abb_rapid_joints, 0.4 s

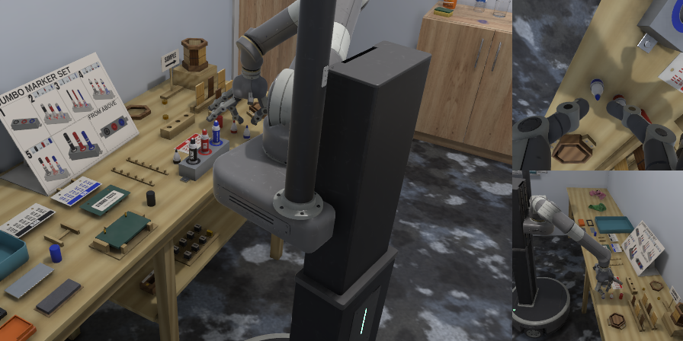R joints 72 67 48 91 -83 51 -49, 558 -409 875, 14 -11 -98, 76 64 4, 23, tips 0 -24 176, 30 124 157, 0 23 178, -30 124 157. Torso joints 862. Camera -494 801 1717, 53 -64 -55, -75 -66 4
MoveAbsJ [72.4,67.0,48.3,90.7,-83.0,51.4,-48.5], vmax, fine, tool0;
g_MoveTo 23.0;
Set_thumb [0.0,-23.8,176.1];
Set_index [30.3,124.3,156.8];
Set_middle [0.0,22.5,178.3];
Set_ring [-30.3,124.5,157.1];
Set_torso [861.9];

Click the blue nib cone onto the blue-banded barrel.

MoveAbsJ [72.0,68.0,47.2,91.0,-84.1,49.2,-47.0], vmax, fine, tool0;
g_MoveTo 22.6;
Set_thumb [0.0,-23.6,176.1];
Set_index [30.3,124.2,156.9];
Set_middle [0.0,22.3,178.3];
Set_ring [-30.3,124.9,157.3];
